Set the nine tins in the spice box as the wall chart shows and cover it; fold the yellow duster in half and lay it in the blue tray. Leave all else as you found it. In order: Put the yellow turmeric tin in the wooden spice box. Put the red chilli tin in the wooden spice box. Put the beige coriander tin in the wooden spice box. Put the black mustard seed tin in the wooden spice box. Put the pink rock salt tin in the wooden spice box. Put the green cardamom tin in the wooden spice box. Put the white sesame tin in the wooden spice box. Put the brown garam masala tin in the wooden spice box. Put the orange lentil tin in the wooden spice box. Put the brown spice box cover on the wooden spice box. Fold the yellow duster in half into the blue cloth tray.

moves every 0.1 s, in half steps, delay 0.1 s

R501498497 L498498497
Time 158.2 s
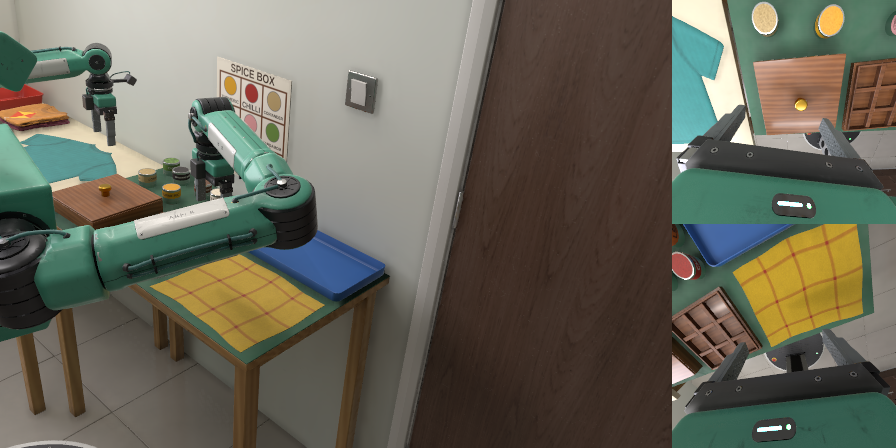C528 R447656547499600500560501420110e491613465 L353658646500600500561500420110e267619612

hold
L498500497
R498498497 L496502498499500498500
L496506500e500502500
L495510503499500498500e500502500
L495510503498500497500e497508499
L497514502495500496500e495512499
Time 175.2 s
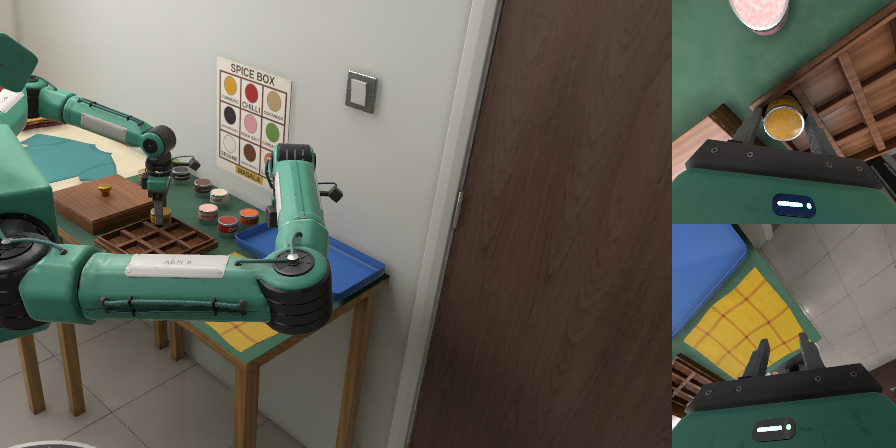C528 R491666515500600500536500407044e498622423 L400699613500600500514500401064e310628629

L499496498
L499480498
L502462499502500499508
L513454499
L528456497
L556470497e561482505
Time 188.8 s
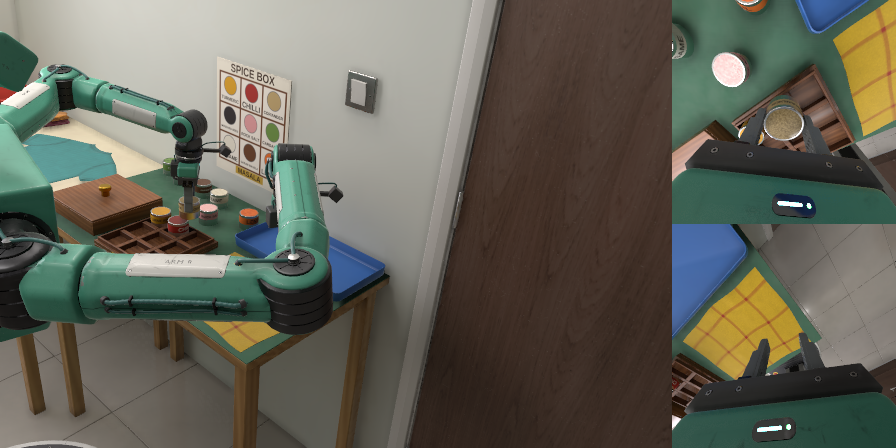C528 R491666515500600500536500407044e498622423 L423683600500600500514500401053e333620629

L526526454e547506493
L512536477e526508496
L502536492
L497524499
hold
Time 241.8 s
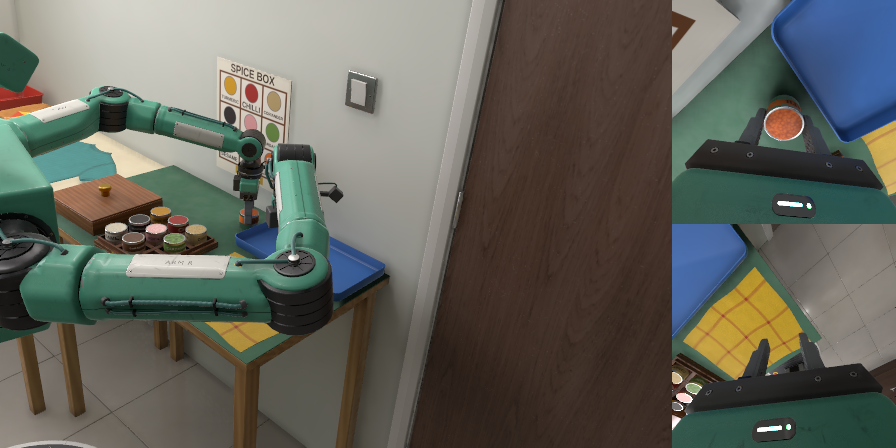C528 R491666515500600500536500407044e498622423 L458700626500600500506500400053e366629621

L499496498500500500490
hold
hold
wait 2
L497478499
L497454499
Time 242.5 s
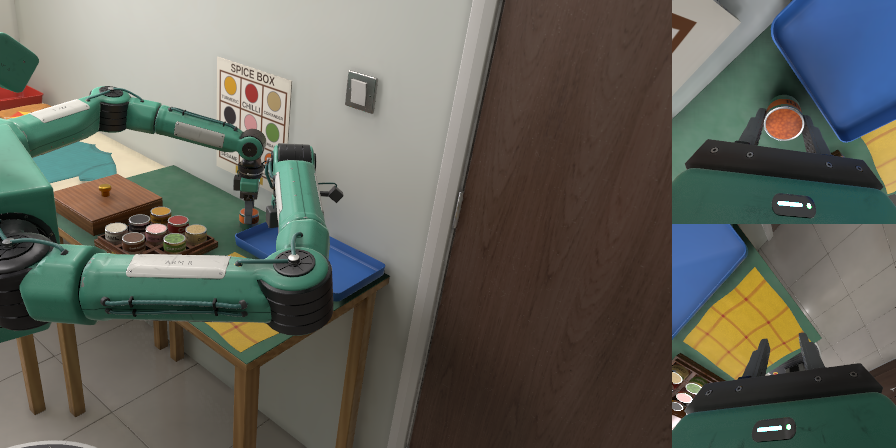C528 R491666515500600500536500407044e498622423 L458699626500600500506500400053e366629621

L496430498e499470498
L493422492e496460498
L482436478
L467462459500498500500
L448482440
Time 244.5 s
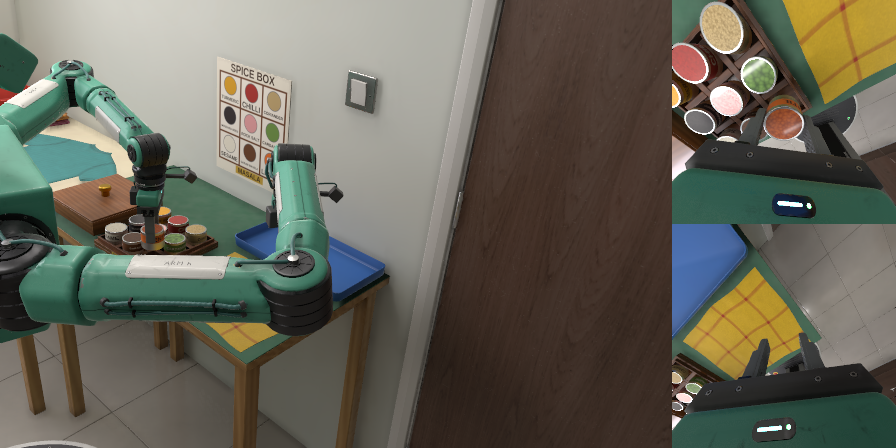C528 R491666515500600500536500407044e498622423 L408687564500600500515500401053e342616627

L496522498
hold
hold
L499498498
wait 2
L497502499
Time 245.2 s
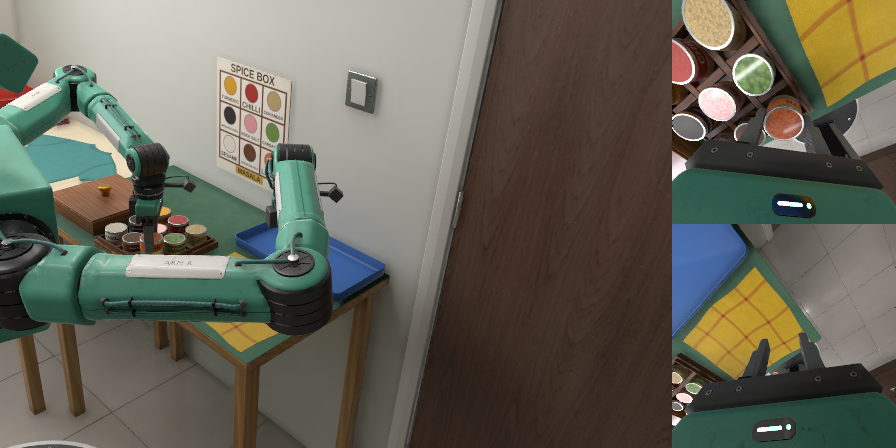C528 R491666515500600500536500407044e498622423 L407692564500600500515500401053e343619628

L497506499
L499512498
L499518498
L499522498
L497522499
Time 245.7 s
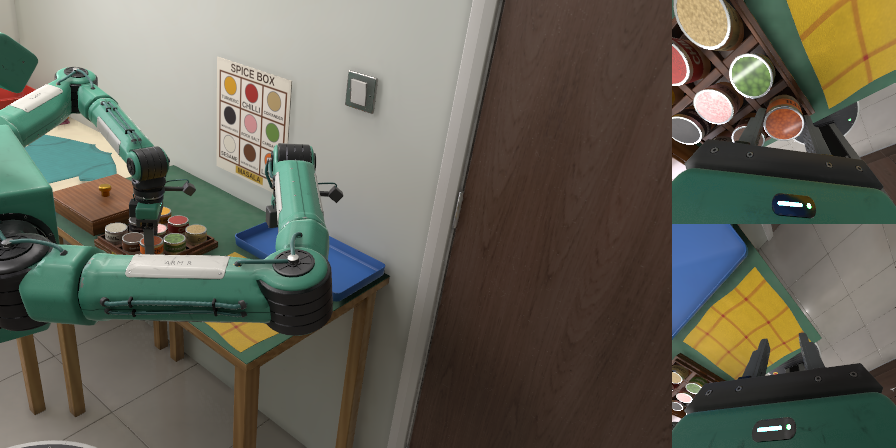C528 R491666515500600500536500407044e498622423 L407694564500600500515500401053e343621628

L497516499
L499510498
hold
hold
hold
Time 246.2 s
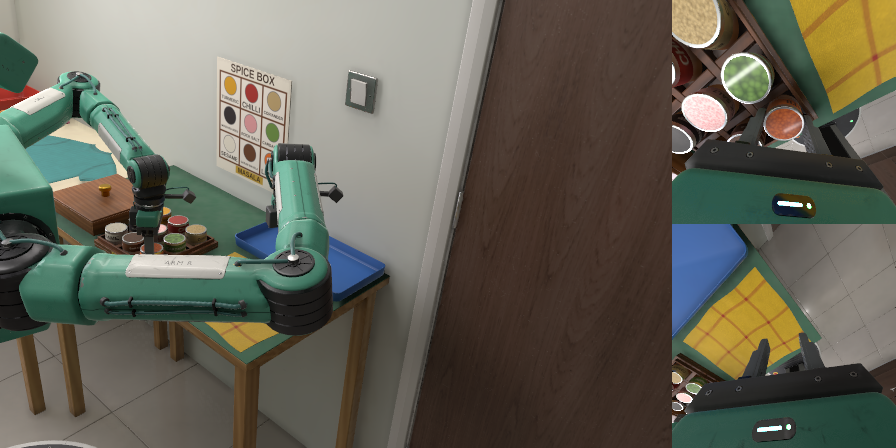C528 R491666515500600500536500407044e498622423 L407699564500600500515500401053e344623628

L497498499500500500511
hold
hold
hold
L500488500
L500470500e497480499
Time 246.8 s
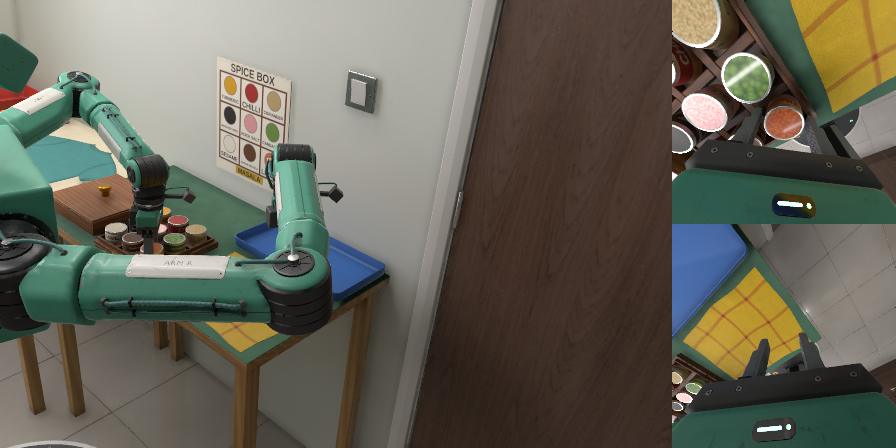C528 R491666515500600500536500407044e498622423 L407699564500600500515500401064e344623628

L498450501e494466497
L495434503
L486438515500500500494
L473456532
L457476553
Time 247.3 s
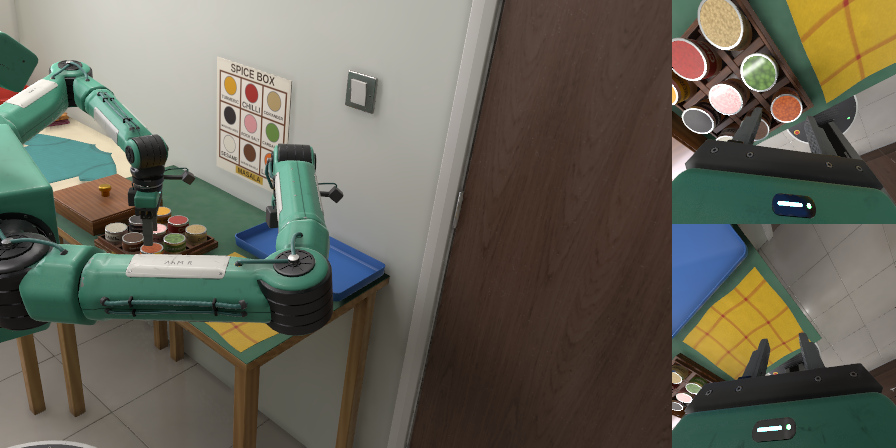C528 R491666515500600500536500407044e498622423 L406686565500600500515500401059e339616628

L444490570500502500500
L437494582
L436494584e380518494
L438494583e390518486
L437496582e395524481
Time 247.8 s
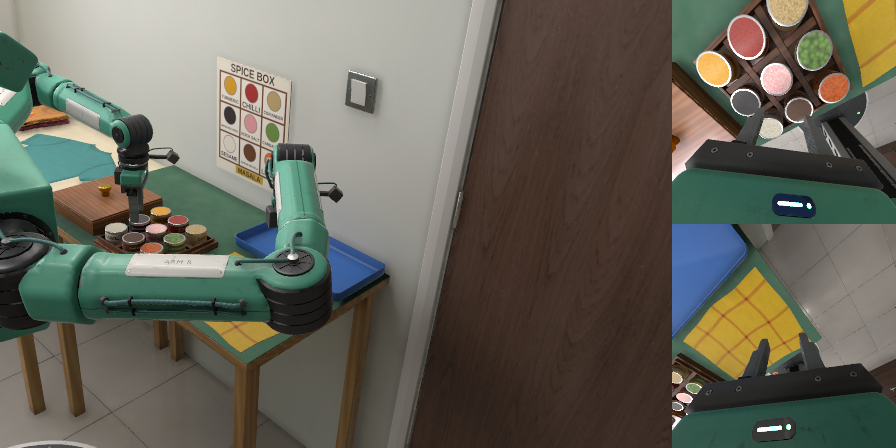C528 R491666515500600500536500407044e498622423 L392682584500600499514499401058e311620629

L438496581503502501500e402522476
L438494583
L439494581
L439494581
L438494583
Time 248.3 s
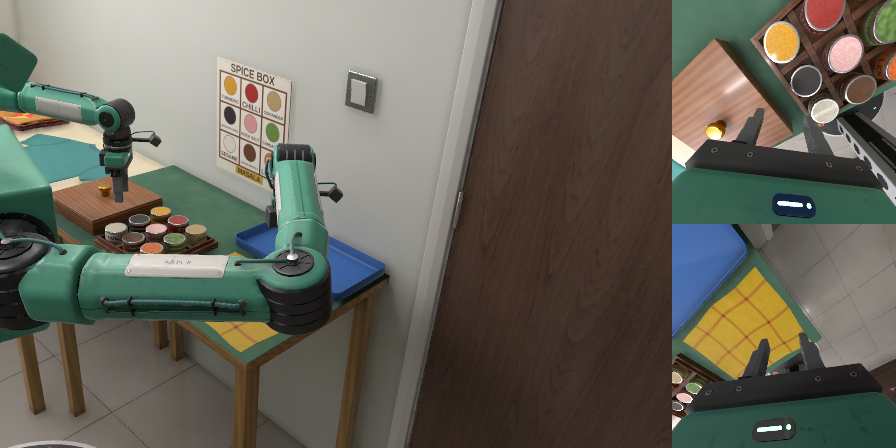C528 R491666515500600500536500407044e498622423 L375681607500600500513500401058e283627622

L438494583
L441496577
L446500569503502501500
L460508554
L476518530
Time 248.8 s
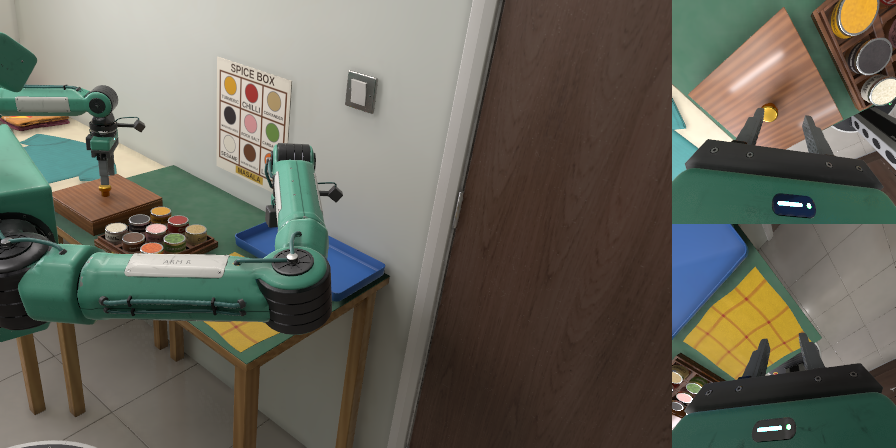C528 R491666515500600500536500407044e498622423 L359681629500600500512500401058e267633613

L490520511500500500500
L497510502
hold
hold
hold
hold
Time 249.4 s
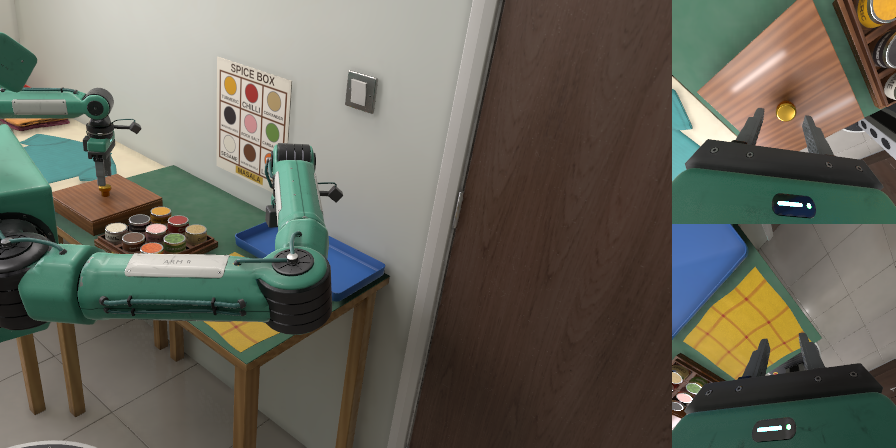C528 R491666515500600500536500407044e498622423 L355685633500600500512500401058e265634611

hold
L502496496
hold
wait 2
L499516494
L499536491
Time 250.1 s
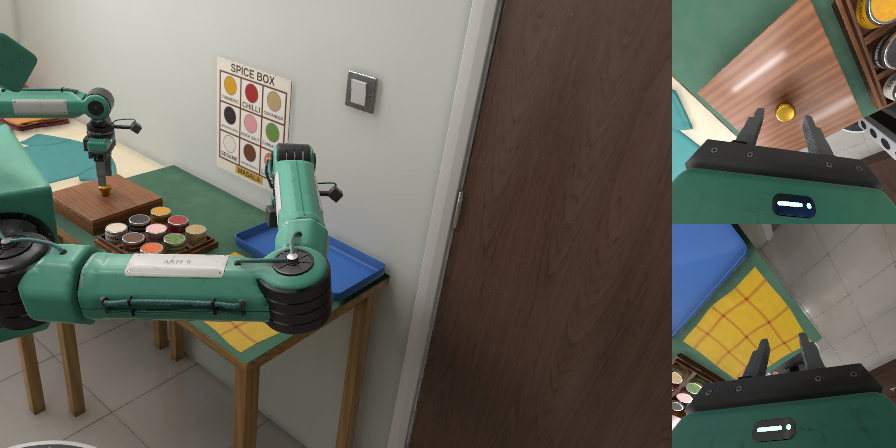C528 R491666515500600500536500407044e498622423 L356685633500600500512500401058e265634611

L500544493
L500540496500500500460
L501520497500500500460
L501502497500500500460
L501494497500500500490
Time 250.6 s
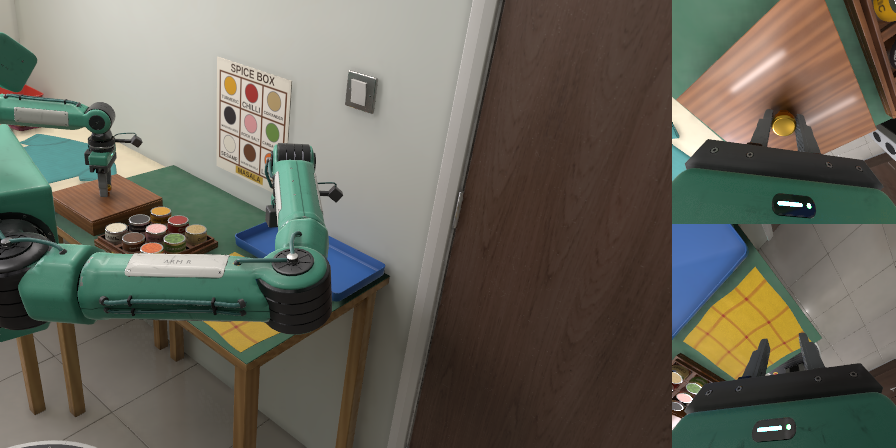C528 R491666515500600500536500407044e498622423 L356694632500600500512500401033e265634611

L501494497500500500490
L499494498502500499490
hold
L498494497500500500500
hold
L501496497
hold
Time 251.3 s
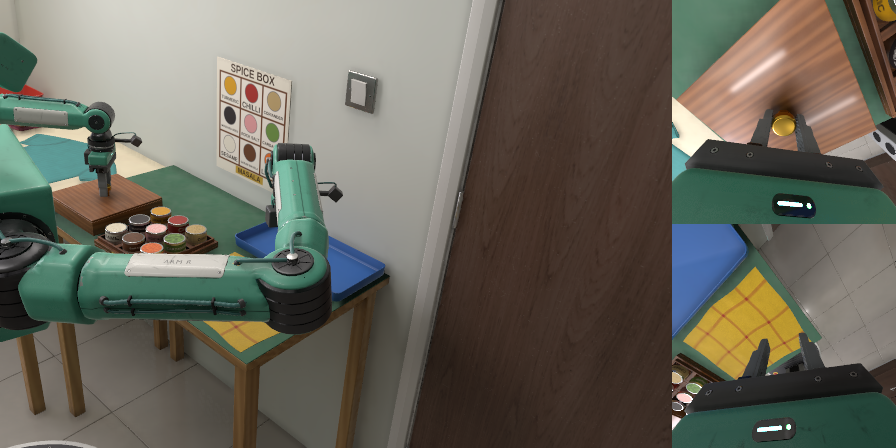C528 R491666515500600500536500407044e498622423 L356694632500600500512500401033e265634611

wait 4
L499494498
hold
hold
L500494496
hold
L499492498
L499478498
L501458497
L501434497
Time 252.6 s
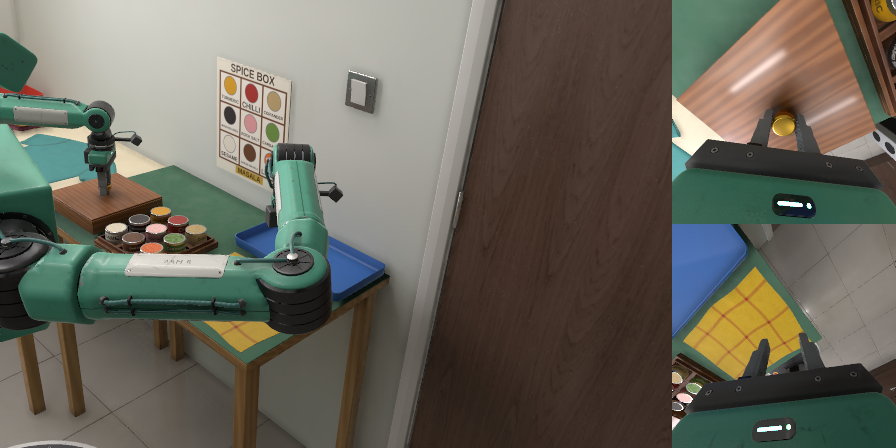C528 R491666515500600500536500407044e498622423 L356692632500600500512500401033e265634611

L501418497
L508428490
L520452479
L538474461
L554488447
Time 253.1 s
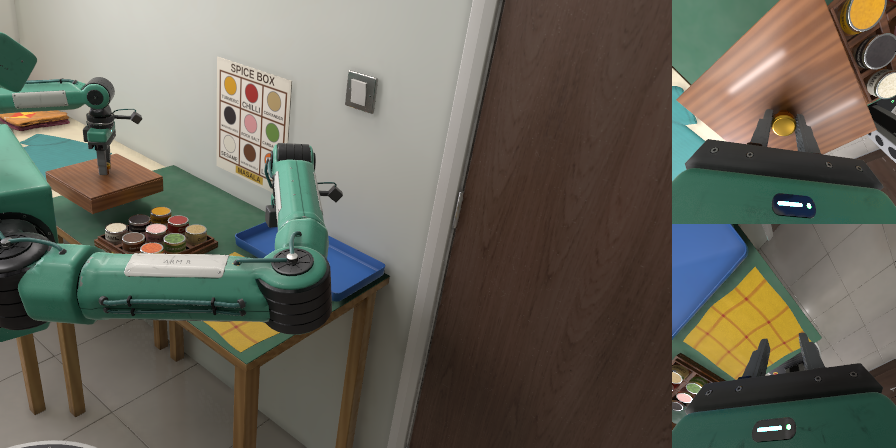C528 R491666515500600500536500407044e498622423 L358676630500600500512500401033e267633613

Re499500503 L566496435e560472534
L573498431500498500500e569468538
L572496429e577466536
L572498429
L570496430
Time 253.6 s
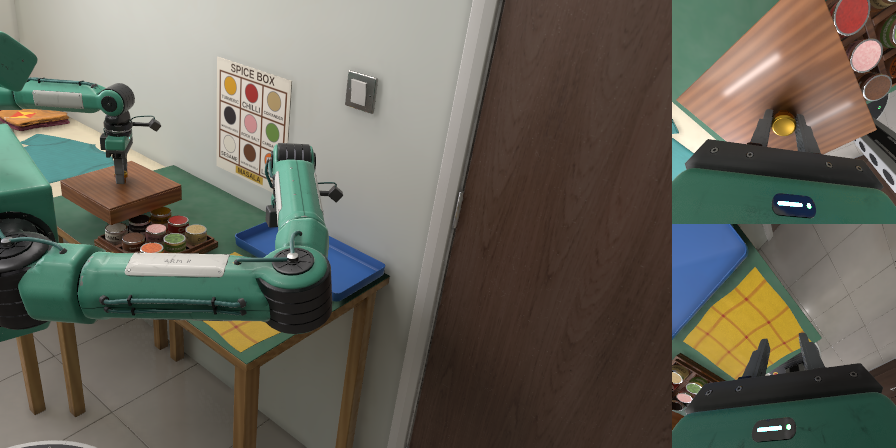C528 R491666515500600500536500407044e498622423 L375675614500600500513500401033e283626621

L570498430
L572498429
L571496432499498498500e601470517
L565498436e597472510
L554502447e585482506
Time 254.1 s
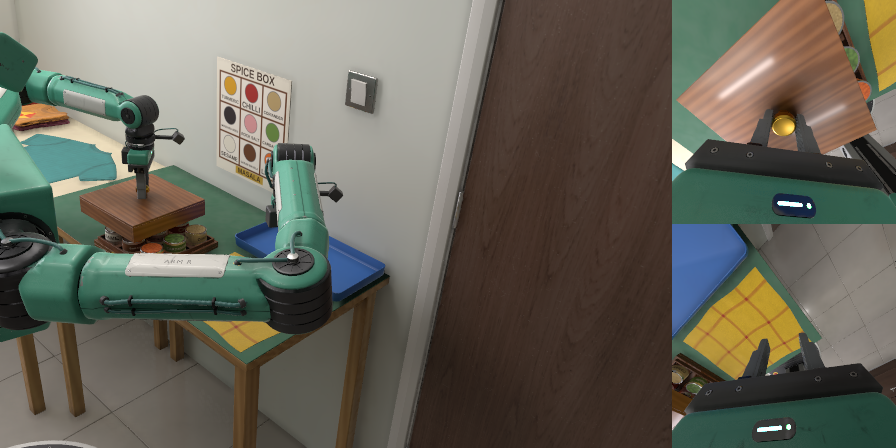C528 R491666515500600500536500407044e498622423 L395675596500600500514500401033e308618628

L534518463500500500500e560498504
L515532482e530508503
L503536494
L499532498
L497520499
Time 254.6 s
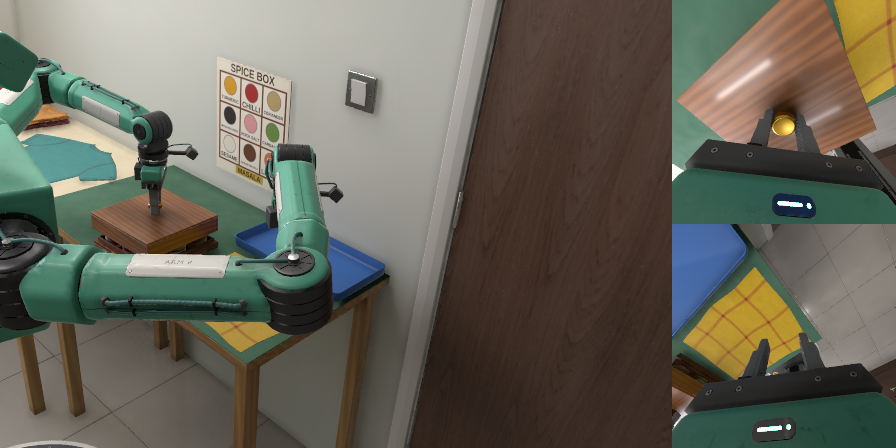C528 R491666515500600500536500407044e498622423 L404682588500600500514500401033e321618629

hold
hold
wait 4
L500498500
hold
hold
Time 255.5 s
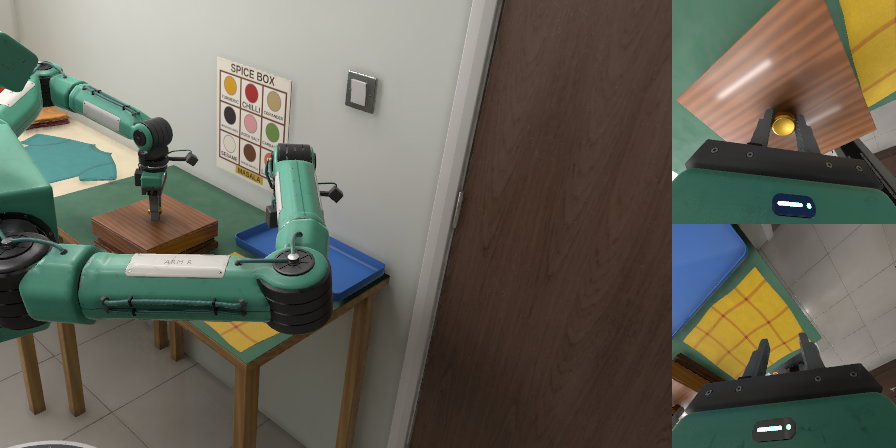C528 R491666515500600500536500407044e498622423 L404685588500600500514500401033e321619630

hold
L498498497
hold
L501502497
L501504497
L499506498
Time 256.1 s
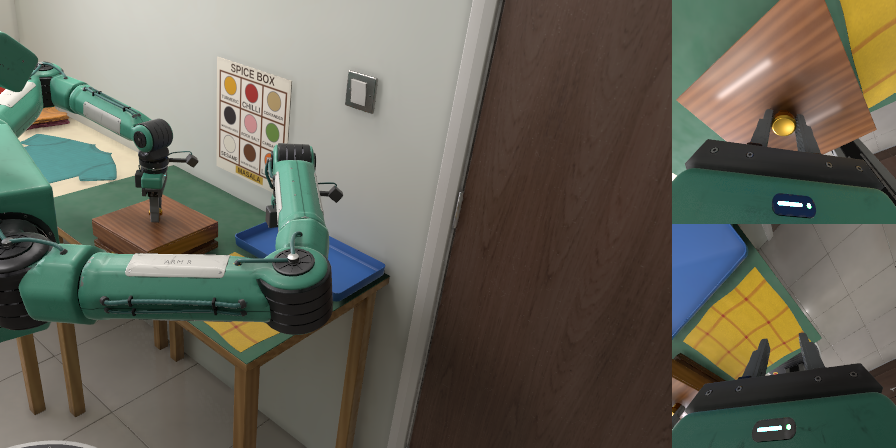C528 R491666515500600500536500407044e498622423 L404686588500600500514500401033e322620630

L497506499
L497508499
L498506497
L498504497
L499502498
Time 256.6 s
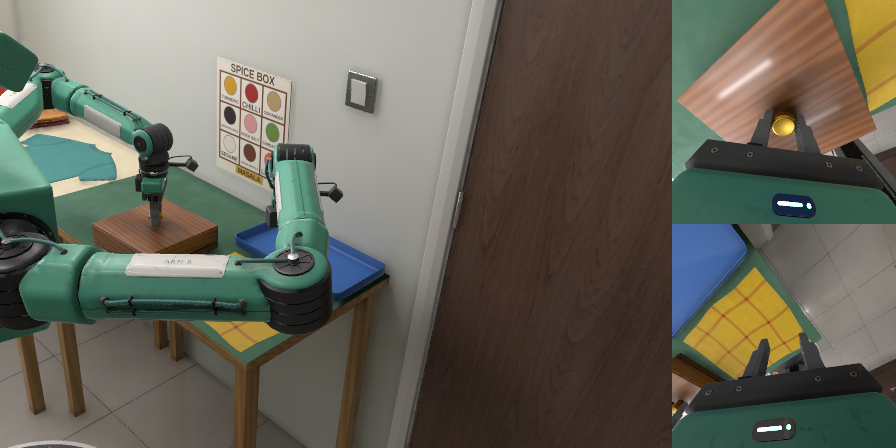C528 R491666515500600500536500407044e498622423 L404689588500600500514500401033e322621630

hold
hold
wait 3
R499504498500506500500 L499500498500500500511
R499512498500514500500 L499496498
R499522498500524500500 L499478498
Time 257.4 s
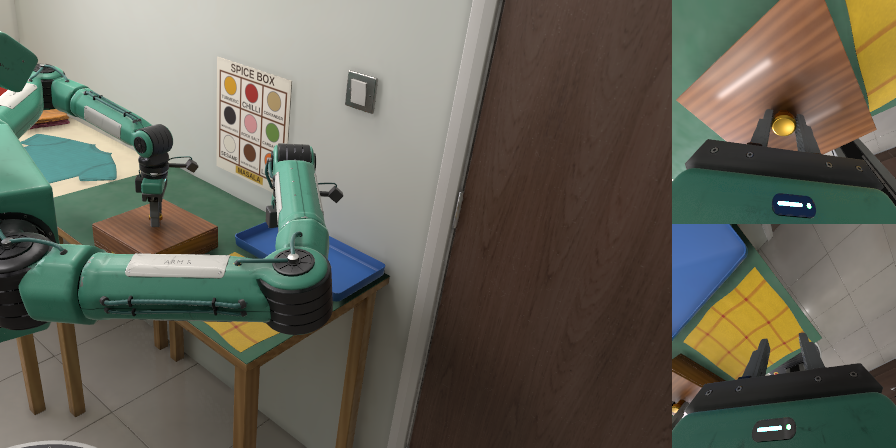C528 R491666515500600500534500406044e498622423 L404689588500600500514500401041e322621630

R499528498500532500500 L501460497
R498532497500534500500 L507458491500506500500
R498532497500536500500 L517466485500512500500e522478498
R499532498502536499500 L530484475500522500500
R500532500501536497500 L542498466500532500500
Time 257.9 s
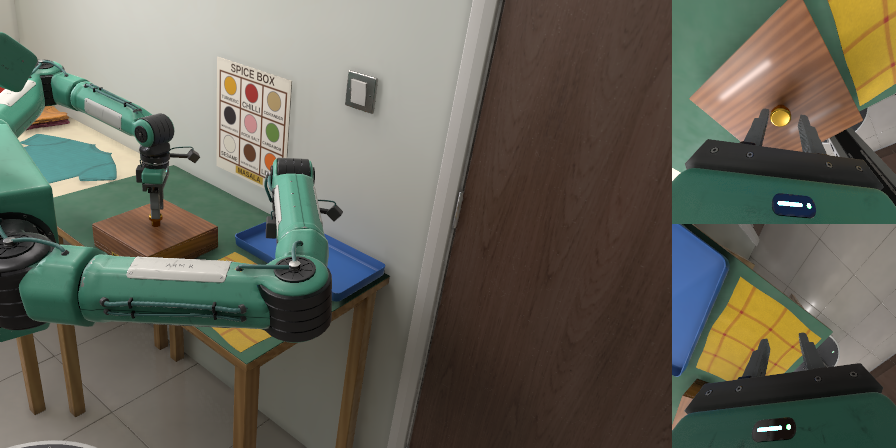C528 R491674515499600500506500400044e499625423 L406681586500600500510500401044e324617629

R499532498499536498500 L547506458500538500500
R497532499500536500500 L548508460500538500500
R497532499500536500500 L547510458499538498500
R499530498500534500500 L548510460499536498500e569500487
R499530498500536500500 L548510460499538498500e570500484
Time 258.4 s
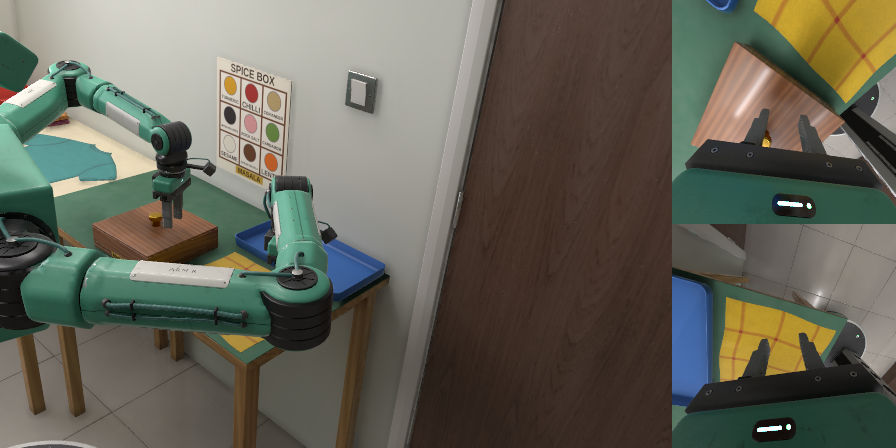C528 R491683515500600499472499404044e499629423 L418683577500600500477500403044e342617628

R499532498502536499500 L548508460500536500500e567504484
R499532498502534499500 L548510460500536500500e568508481
R499528498500532500500 L545512462501536497500e559510481
R497522499500526500500 L537518469501532497500e552510481
R497516499499518498500 L526526478499524498500
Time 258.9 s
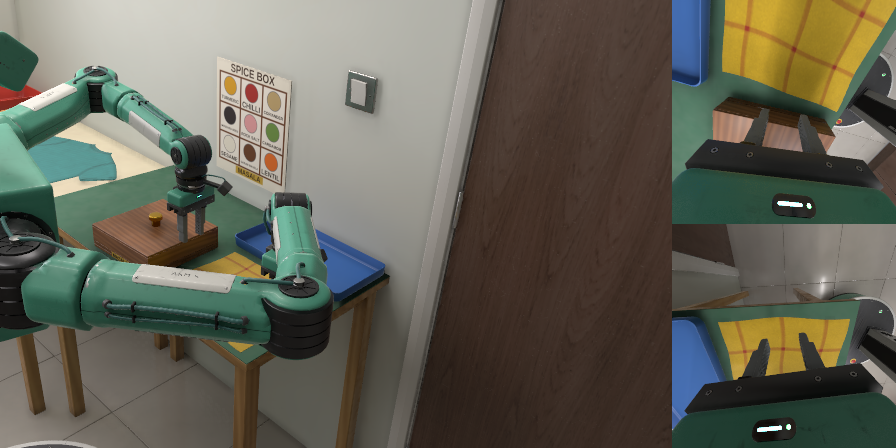C528 R492692515500600500443500418044e499633423 L432686566500600500445500417044e360618623

R497506499499510498500 L515534486500514500500
L507538491
L502526496
hold
hold
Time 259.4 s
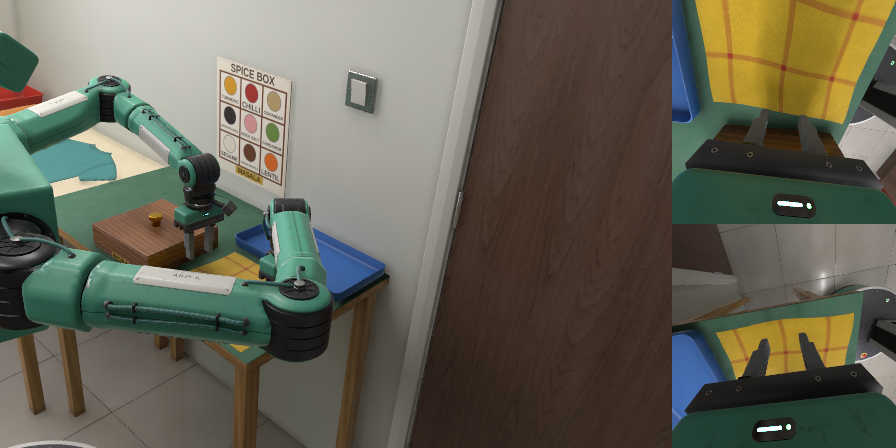C528 R491695515500600499436499424044e499634423 L437695563499600500435500424044e367622620

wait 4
R498498501
hold
hold
hold
R497514499 L497514499
R498532501 L497532499
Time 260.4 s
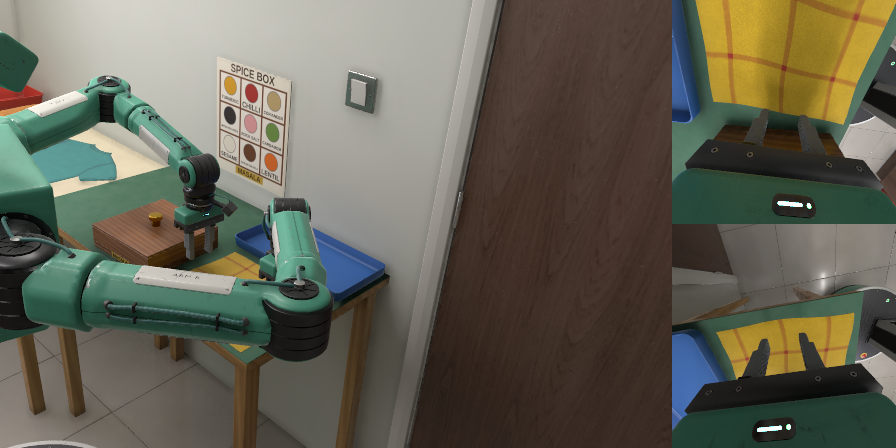C528 R491695515500600499436500423044e499634423 L437695563500600500435500424044e367622620

R500548500e500514504 L500546500
R499554498e500518507 L500550500
R497542499 L497542499
R497526499 L498526501
R497512499 L497512499499500498500
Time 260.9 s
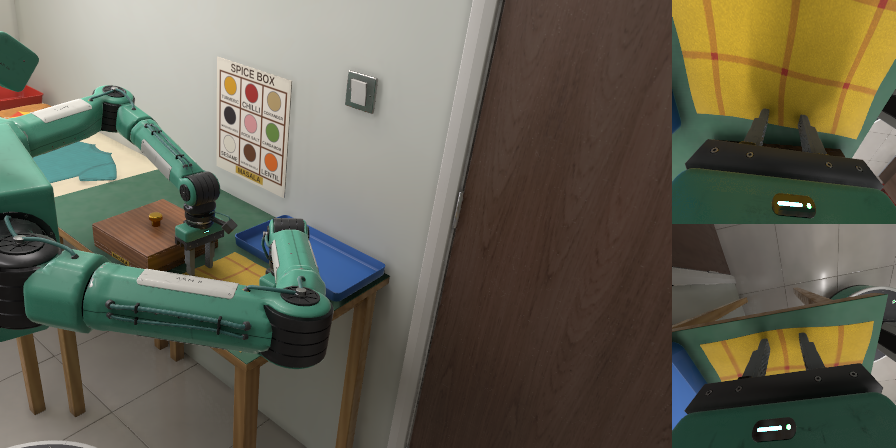C528 R492707516500600499436499423044e499638424 L437706563500600500435500424044e368628620

L497508499
hold
hold
R497508499501500502490 L497510499498500501490
R497510499501500502490 L497512499498500501490
R497512499498500501490 L497512499499500503490
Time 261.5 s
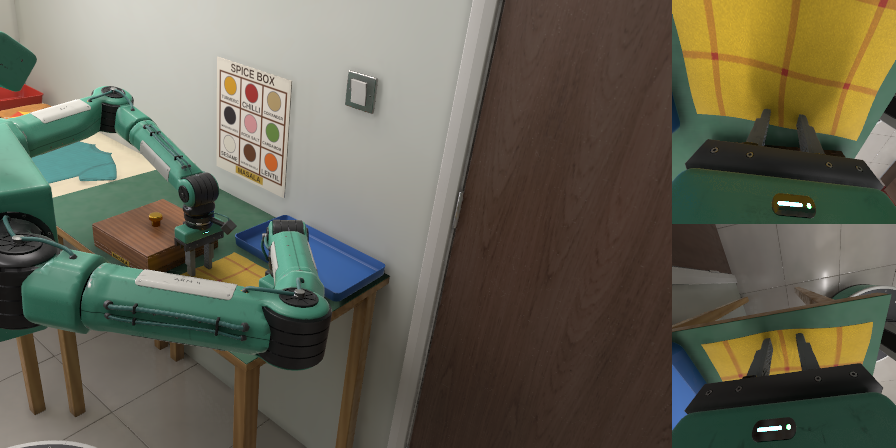C528 R491707516500600500436501424035e499639424 L437707563501600500435501424036e368629620

R497512499498500501490 L497512499499500503490
R497512499498500501490 L497512499498500501490
R498512497498500501490 L497512499498500501490
R498512497500500500490 L496512498498500501490
R498512497501500502491 L496512498498500501491
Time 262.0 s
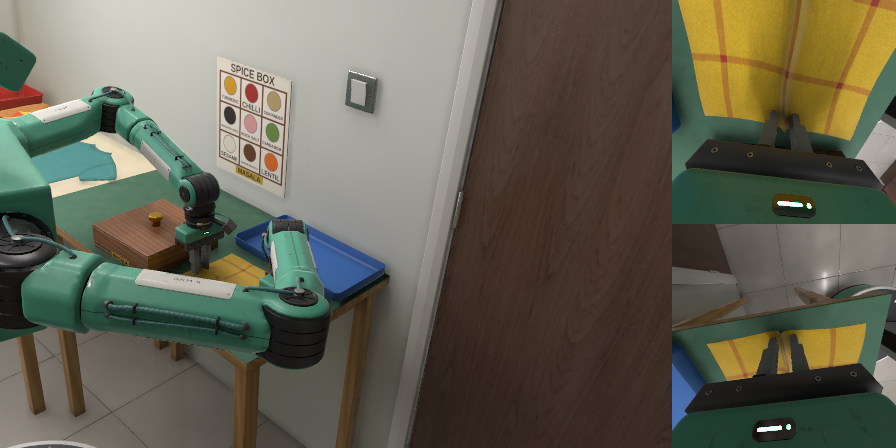C528 R491707516501600500436500424017e499639424 L437707563500600501436501424015e368629620

R498512497499500503492 L495512499498500501493
R499512498498500501500 L497512499498500501495
R499512498498500501495
hold
hold
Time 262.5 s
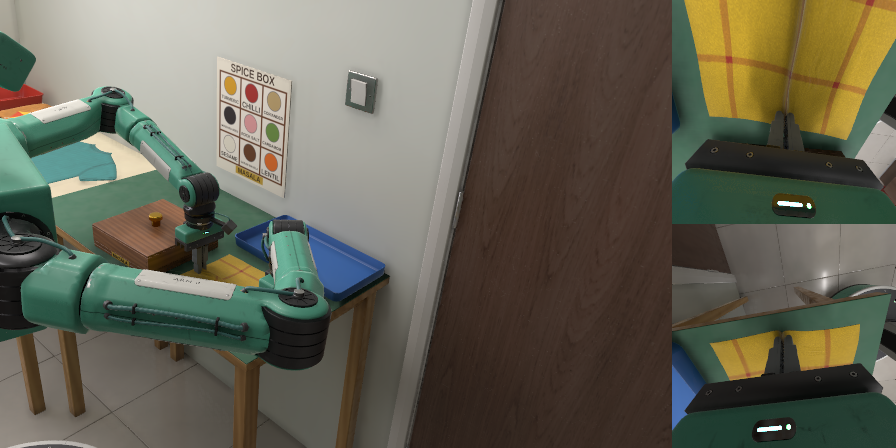C528 R491707516500600500436500423003e499639424 L437707563501600500436501424003e368629620

R499496498 L497496499
R499476498 L497478499
R499444498 L497446499e492470502
R496418498 L495420499e491454501
R496408498 L495408499e492450498
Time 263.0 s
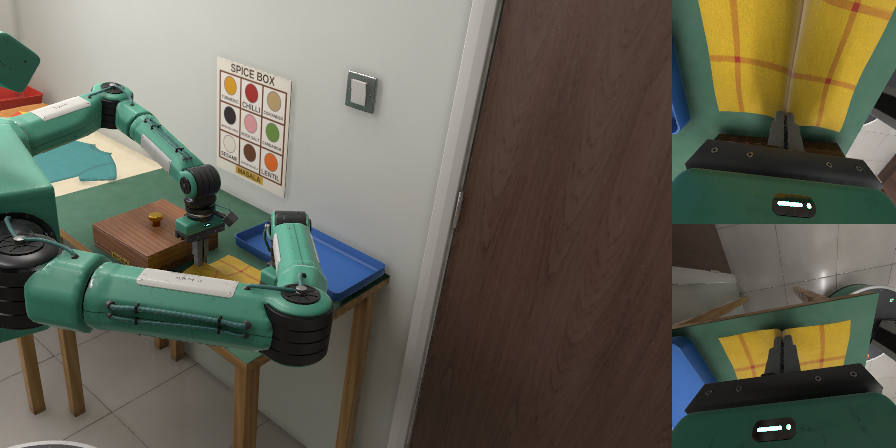C528 R492699516499600500436499423003e499636423 L437699563500600500436500424003e367626621

R499408498 L497408499
R502414499 L501412502
R503422501499500498500 L502422503
R506444510501500497500 L506446510502500499500
R512468521503500498500 L513470522503500498500
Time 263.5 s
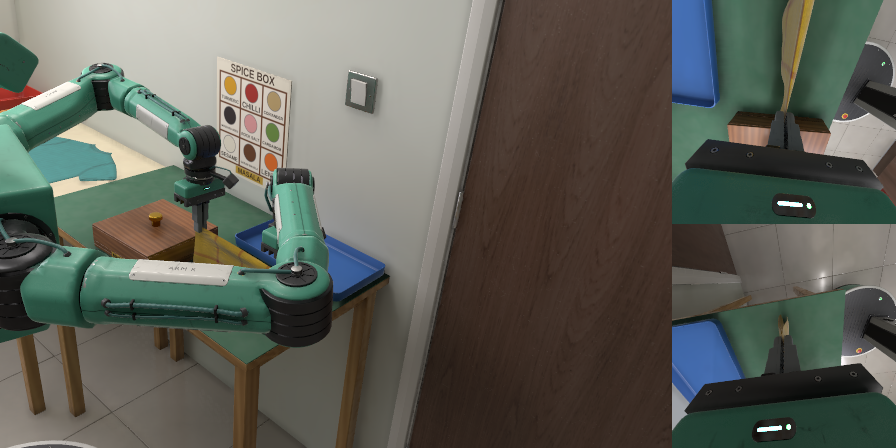C528 R492677516500600500436500423003e499627423 L437676563501600500435500424003e364614620

R526496536504500495500e501494530 L525496539505500497500e503496498
R538514552506500494500e501502541 L537516550509500495500e504504500
R544528562508500493500e501512548 L544528562509500492500e507516500
R550534568509500492500 L550534568509500492500e509518499
R551534570510500489500 L552534572509500492500
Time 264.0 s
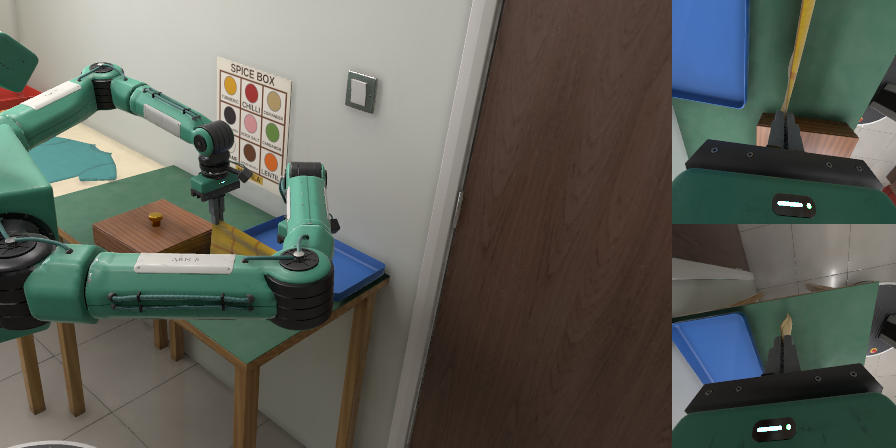C528 R501679528504600505436507424003e499626431 L447678576505600506436507424003e364614620

R551532570510500489500 L551534570511500491500
R550530565511498491500 L549532564511500491500
R548528562509498492500 L547530560509500492500
R549528559509500492500 L548528558509500492500e521516492
R549526559509500492500 L549528559508500490500
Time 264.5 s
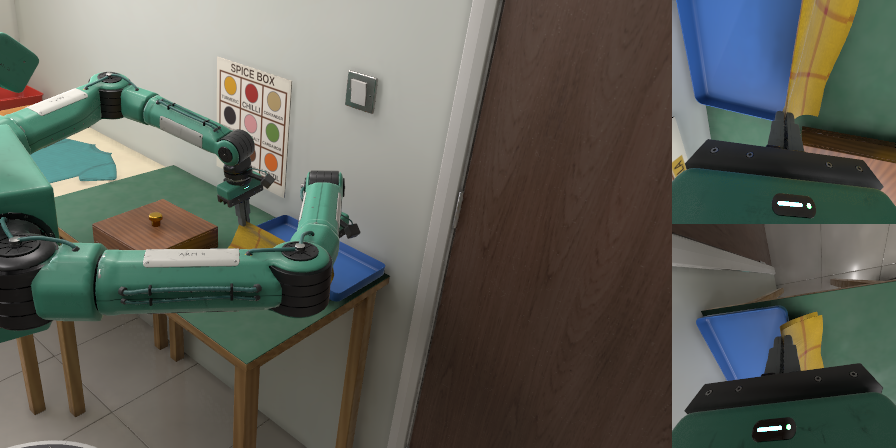C528 R515687547511599513437517424003e498631445 L460687594511598514437518425003e368619619

R548526558509500492500 L548528558508500490500
R546528559508500490500 L545530557509500492500
R540526551508500493500 L541528550
R533524541506500494500 L533526541505500497500
R529524534 L529526534e522518487
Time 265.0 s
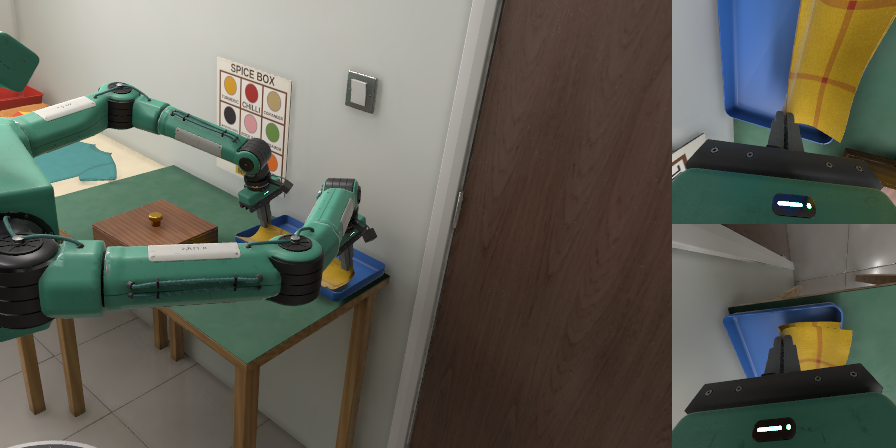C528 R527695561516597520438525426003e495636459 L473695609517597520438526426003e373625617

R526524531 L525526530
R525524530 L525524530
R523526531 L525526530
R521522527 L521524524
R517516520 L517518520501500497500
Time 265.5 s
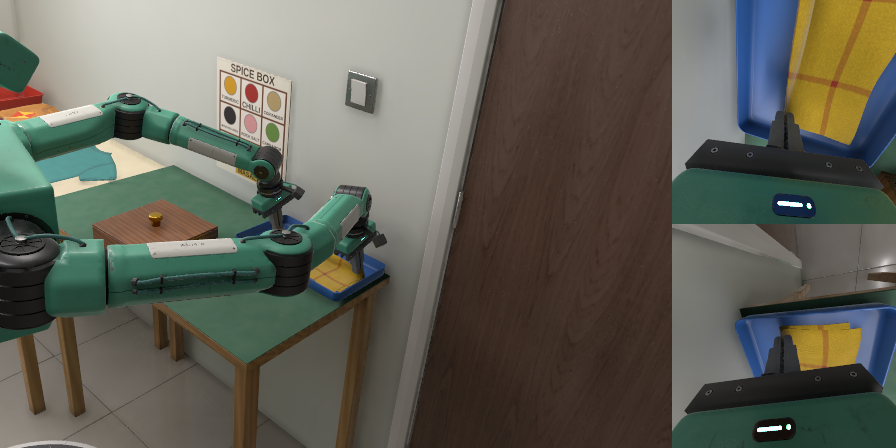C528 R535703570517596520438526426003e490641471 L480702618517596521438527426003e379630614

R508508509 L508510509
hold
hold
hold
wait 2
R499498498500500500533 L500504500500500500533
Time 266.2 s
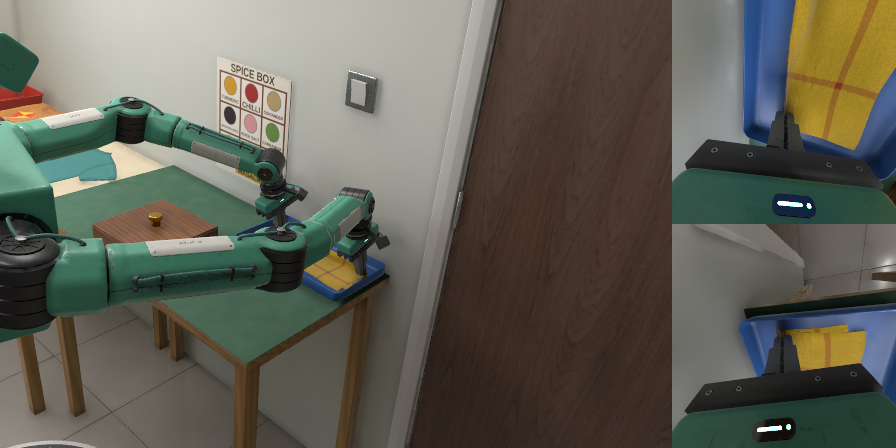C528 R536704572518596520438527426003e488642476 L482704620518596521438528427003e381632613

R500498500
hold
hold
hold
hold
